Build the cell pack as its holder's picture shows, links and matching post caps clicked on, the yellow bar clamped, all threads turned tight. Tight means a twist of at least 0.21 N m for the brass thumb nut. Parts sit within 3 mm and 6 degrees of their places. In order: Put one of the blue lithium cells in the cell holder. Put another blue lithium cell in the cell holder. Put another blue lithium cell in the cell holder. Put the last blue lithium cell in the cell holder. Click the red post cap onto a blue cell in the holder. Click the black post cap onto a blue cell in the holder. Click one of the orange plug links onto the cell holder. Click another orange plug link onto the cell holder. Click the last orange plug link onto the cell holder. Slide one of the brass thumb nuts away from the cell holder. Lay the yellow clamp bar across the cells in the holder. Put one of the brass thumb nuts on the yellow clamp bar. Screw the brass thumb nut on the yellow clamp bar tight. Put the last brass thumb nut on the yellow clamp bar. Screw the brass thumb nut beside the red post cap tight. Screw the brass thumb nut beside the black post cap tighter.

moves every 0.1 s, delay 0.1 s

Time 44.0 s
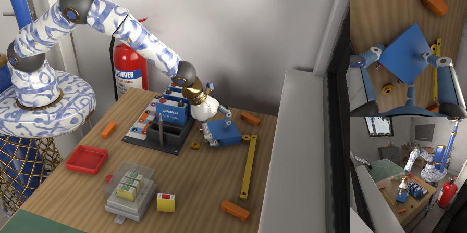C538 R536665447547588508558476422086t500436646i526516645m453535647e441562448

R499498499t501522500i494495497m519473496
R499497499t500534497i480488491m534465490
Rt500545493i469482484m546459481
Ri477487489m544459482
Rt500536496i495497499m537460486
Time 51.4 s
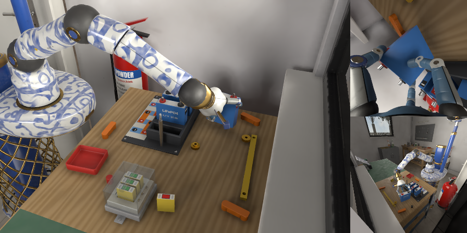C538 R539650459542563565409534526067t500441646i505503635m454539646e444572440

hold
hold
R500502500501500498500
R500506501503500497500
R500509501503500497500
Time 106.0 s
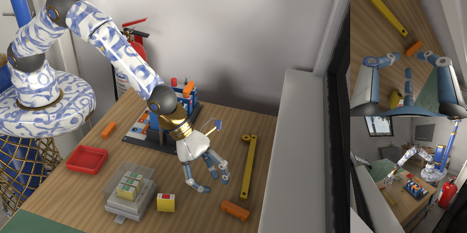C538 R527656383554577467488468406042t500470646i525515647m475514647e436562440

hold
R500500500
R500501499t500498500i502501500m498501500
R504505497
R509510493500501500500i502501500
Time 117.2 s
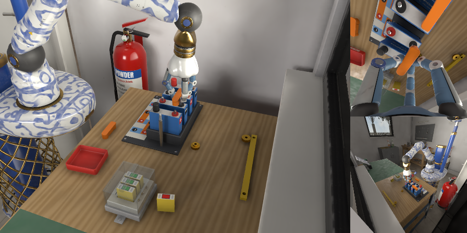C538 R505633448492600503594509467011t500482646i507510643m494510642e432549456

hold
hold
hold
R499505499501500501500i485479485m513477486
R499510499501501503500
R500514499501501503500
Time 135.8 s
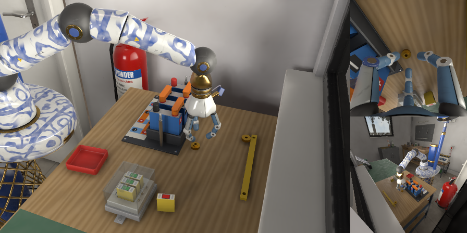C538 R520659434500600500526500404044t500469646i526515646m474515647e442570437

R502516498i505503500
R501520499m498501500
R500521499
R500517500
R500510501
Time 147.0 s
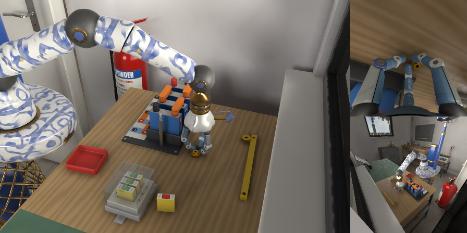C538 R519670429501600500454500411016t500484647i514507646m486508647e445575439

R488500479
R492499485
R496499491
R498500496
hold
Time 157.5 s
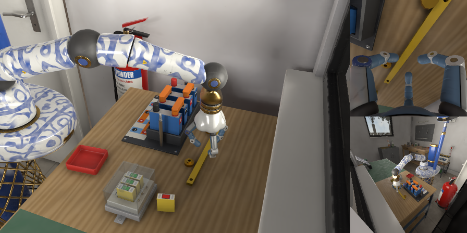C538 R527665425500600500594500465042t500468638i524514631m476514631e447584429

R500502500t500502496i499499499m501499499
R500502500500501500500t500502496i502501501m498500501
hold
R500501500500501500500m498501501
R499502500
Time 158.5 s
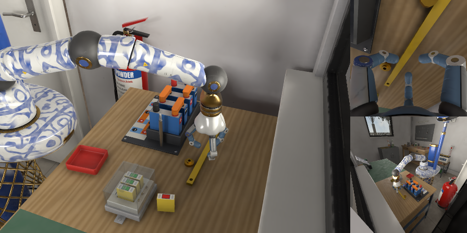C538 R527667425500600500593500462046t500469633i527516633m473515633e447585430

R500502500
R500504501501501500500
R499510500
R500516500
R500515500
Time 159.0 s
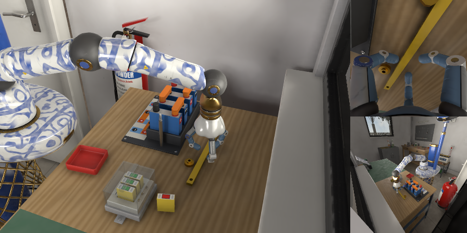C538 R526670425500600500592500461046t500469633i527516633m473515633e448586429

R500510500
R499505500
hold
hold
R500500500t500504500i495497500m505498500
R500498500t500510500i490494500m509495500
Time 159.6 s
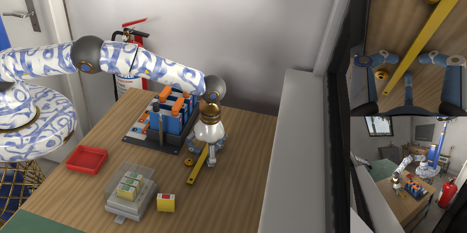C538 R527674425500600500592500461046t500469632i527516633m473515632e448588429

R499497500t500510500i489494500m510494500
Rt500511500i489494500m510494500
R500499500t500498500i499500499m500500499
Rt500499498i498499497m501499498
Rt500502496i496497494m504497495
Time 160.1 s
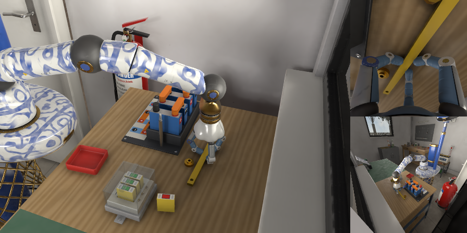C538 R527673425500600500592500461025t500478633i516510633m483511632e448587429

Rt500508496i492494495m509495495
hold
Rm505496498
Rm502495499
Rt500507497i497495498m501495499
R500497500
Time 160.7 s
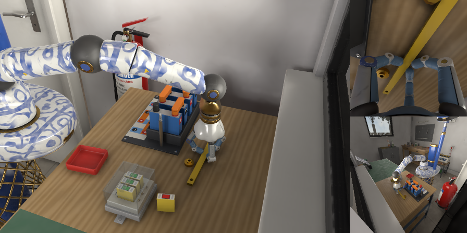C538 R526673425500600500592500461017t500479632i511509630m489509629e448587429

R500493500
R499483501
R498474503i498494497
R495464507
R493458512499500500500t500506497i497496497m503496498e489474502
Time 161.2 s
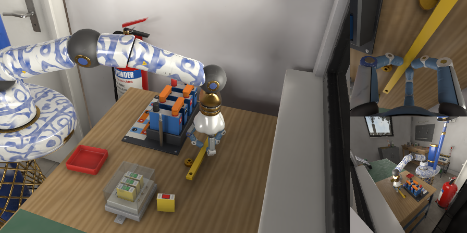C538 R526665426500600500592500461016t500479632i511509630m489509630e447584430

R490455516499499500500e486470505
R487455520e484468507
R485456524500499499500
R484460526500499499500
R481468531500499500500
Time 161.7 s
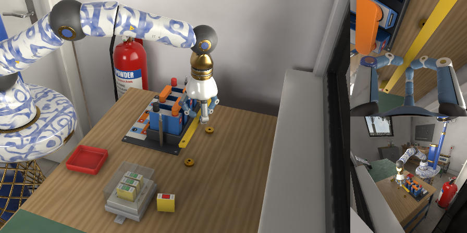C538 R520642436502600499593498462015t500479633i510508629m490508629e439567432

R479477535500498500500
R476487539500498499500
R475495540500498499500
R477500537
R481502531500499499500
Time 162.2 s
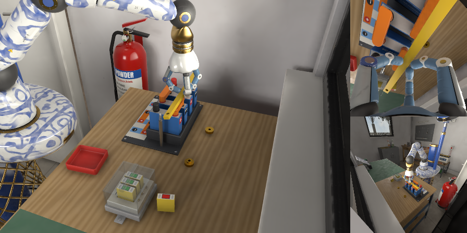C538 R507633455504600499594496465015t500479633i509508629m490508629e428552439

R488504521
R493504512
R497504505
R499503501
R500503500
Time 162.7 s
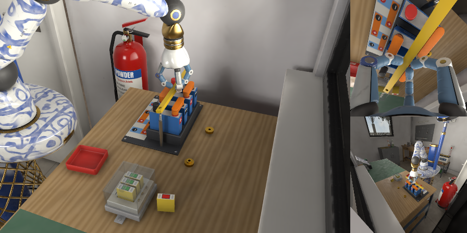C538 R502636463505600498594495466015t500479633i509508629m490508629e424548443

R500502499
R500501499
hold
R500500500
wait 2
R499500501500499503500
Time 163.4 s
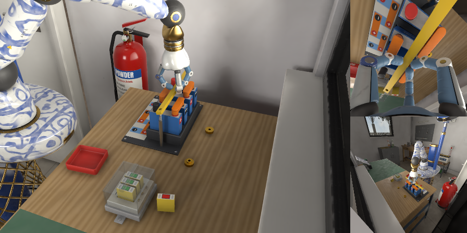C538 R502637463505600499594495466015t500479633i509508629m490508629e425548443

R499501501501499506500
R500504501501499506500
R500507500501500504500
R499506500
R499504500
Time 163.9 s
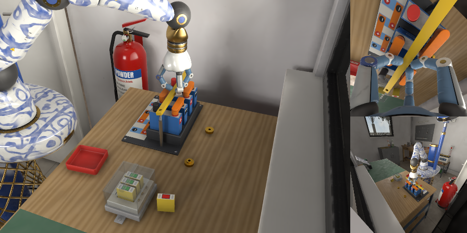C538 R502638463497600500594502467015t500479633i509508629m490508629e428552443

R500503500t500510495i496495498m504495498
hold
hold
hold
Rt500510495i499496499m501496499
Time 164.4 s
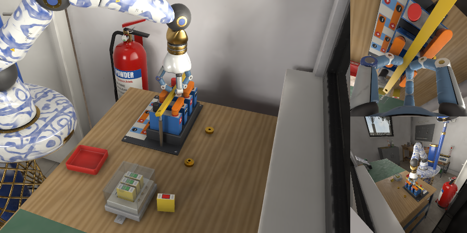C538 R502639463497600500594503467011t500479634i507507628m493507628e429552443

R501500501t500506496i503499501m497499501
R500498501t500498498i512504504m489504503
R500496501t500492500i517507505m483507504
R500488500t500491501i517507504m484507503
R500480500t500494500i510505501
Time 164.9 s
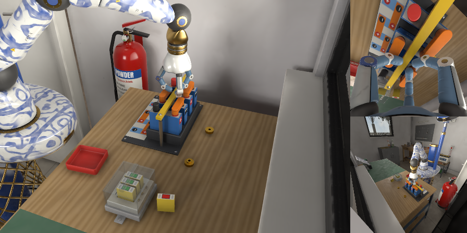C538 R502639463497600500594503467024t500477633i516510631m484510631e429552443

R500477500m496502500
R500478500
R500487500
R500495500
hold
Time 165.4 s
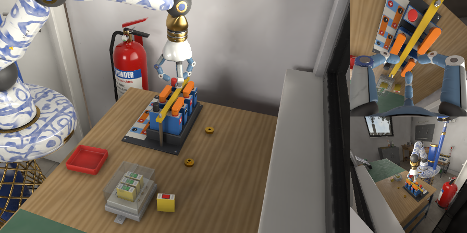C538 R502629463497600500594503466042t500471633i525515632m475515632e426550443

hold
R500501495500504499500
R502501489500510498500
R503501479500518495500
R505502471500525491500
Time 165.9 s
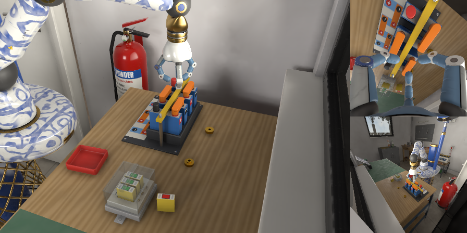C538 R502629461498600500592501460042t500471633i526515632m475515632e426549443

R506503464502531487500
R507504459503535485500
R507506456504537489500
R507510457505537496500
R509519460505535503500e517515487
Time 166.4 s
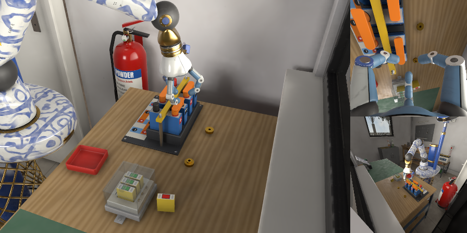C538 R506631442518598499554489416042t500471633i526515632m475515632e418543439

R509528461505534509500
R508539464505530511500
R507547469503527510500
R506546475502522507500
R504540482501516503500
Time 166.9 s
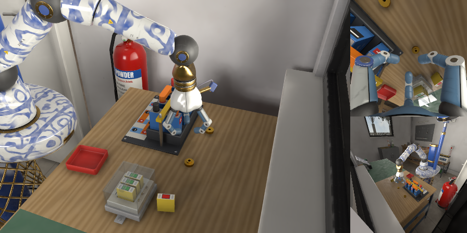C538 R511649422504600500497500400042t500471633i526515632m475515632e432558432

R502529487500511501500
R502517492500507500500
R501508497
hold
hold
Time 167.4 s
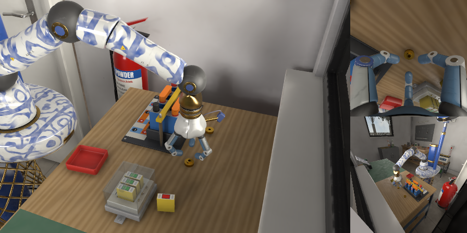C538 R512662416500600501478501402042t500471633i526515632m475515632e439567430

hold
R500504500499500500500
R499510500
R499517500
R500520499
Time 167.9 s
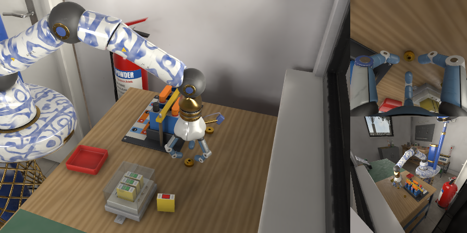C538 R512665416500600500479500402042t500471633i526515632m475515632e439568430

R500519499
R500516500
R500510500
R500505500
hold
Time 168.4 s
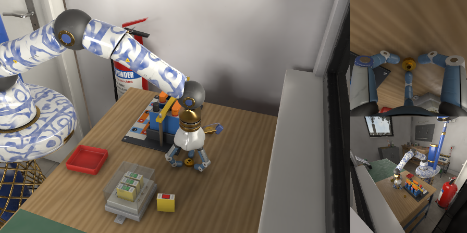C538 R512674416500600500479500402042t500471633i526515632m475515632e441572430

hold
R500501500t500507500i495497500m504497500
Ri491494500m509494500
R500502500i490494500m510494500
Rt500503500i496498500m504498500
Rt500502500i500501500m501499500
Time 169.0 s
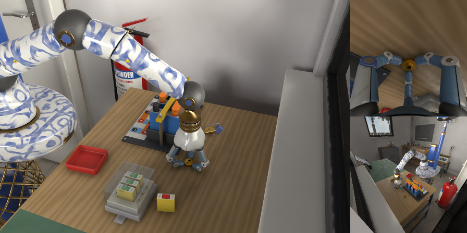C538 R512674416500600500479500402028t500477633i519511633m481510632e441572430

R500501500t500502500i501501500m499501500
Rt500503500
Rt500500499i497499499m502499499
Rt500501498i494497497m505497497
R500502500t500503498i492495496m508496496
R500501500t500504498
R500501500
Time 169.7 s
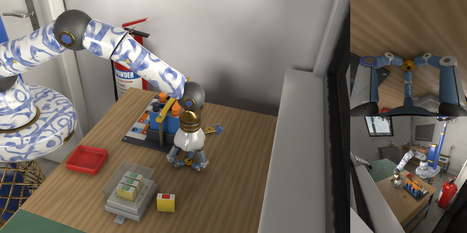C538 R512674416500600500479500402024t500479632i517510632m483509631e442572430

Ri494497497
hold
hold
R500502500
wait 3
R500501500
hold
hold
R500500500
R500499500
R500495500
R500490500
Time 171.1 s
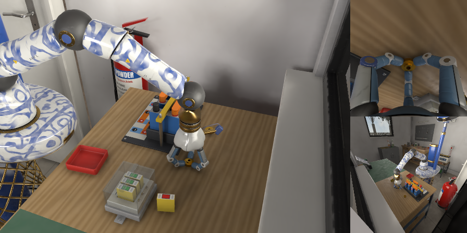C538 R512674416500600500479500402024t500479632i517509632m483509631e441572430

R498481501500498500500
R495471502500495500500
R491459505499489499500
R486451508499483497500
R478447511498476495500
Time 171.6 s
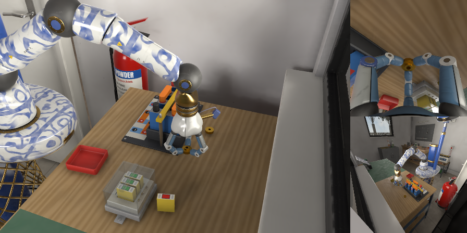C538 R509659417502600499490499400024t500479632i517509632m483509631e437564431

R472447513496469493500
R469455515493464490500i493498497
R466464517491461489500
R464477518490460490500
R465489518490460493500
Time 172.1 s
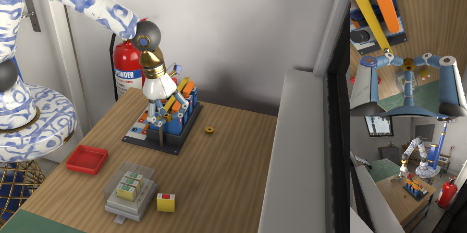C538 R494636425521598495549485414024t500479632i517510632m483509632e411540435

R467499517490459499500
R467506517491459506500
R468513517493460512500
R469520517495461515500
R470530516497462515500
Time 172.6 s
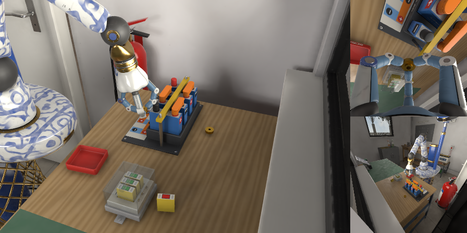C538 R476638434519598497594481473024t500479632i517510632m483509632e395532439

R471539515498463513500e517509485
R474544514499467510500
R477544512500472507500
R482537510500479504500
R488528507500486502500
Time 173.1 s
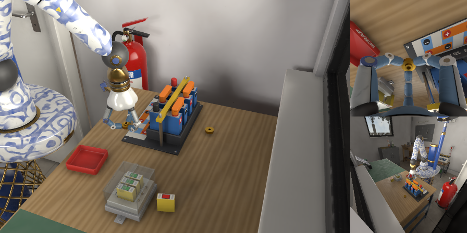C538 R461661441501600500593499536024t500479632i517510632m483510632e406538432

R494517503500493501500
R498509501500497500500
R499503500
R500501500
hold
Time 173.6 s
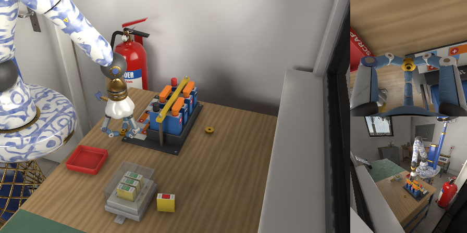C538 R459666442500600500590500543024t500479632i517510632m483510632e409539431

hold
hold
R500502499
R500505499t500503499i493497496
R500508500501500501500
R500510500
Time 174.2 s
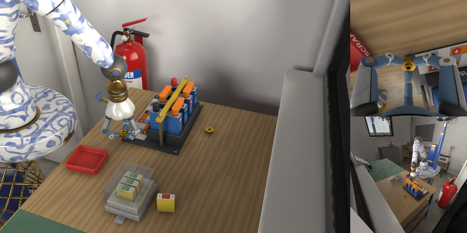C538 R459668442500600500591500542024t500479632i517510632m483509632e410540431

R500509500
R500506500
R500504500
R500503500
hold
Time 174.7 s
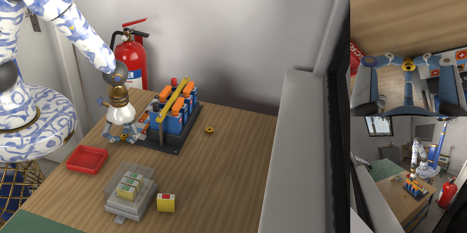C538 R459672442499600501591500542024t500479632i517510632m483509632e413542430

hold
hold
R500500500t500501499i496499498m503498498
R500501500t500501500i499500500m501500500
Rt500499500i501500500m499501500
Rt500498500i502501500m499501500
